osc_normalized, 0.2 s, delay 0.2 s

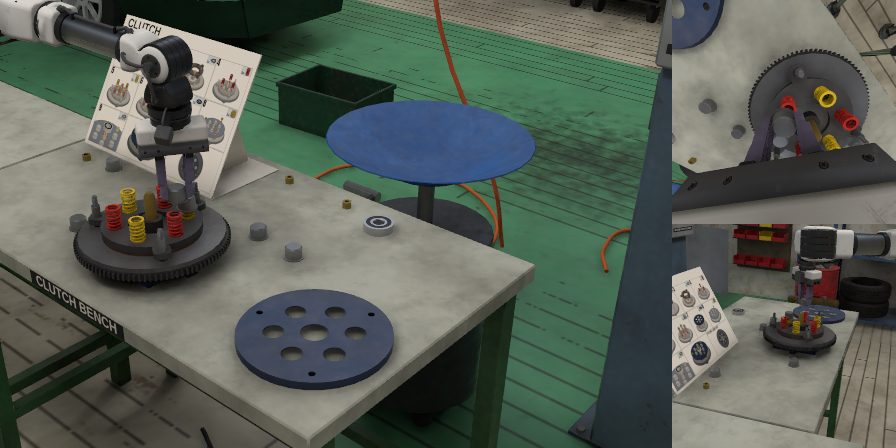R 624 -15 150, 0 -1 -100, -94 33 0, 30. Base. Camera 63 -1258 820, 51 71 -48, 82 -57 1

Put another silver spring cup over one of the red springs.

[-0.001, -0.004, -0.010, 0.000, 0.000, 0.000, 0.62, 0.000, 0.000, 0.000]
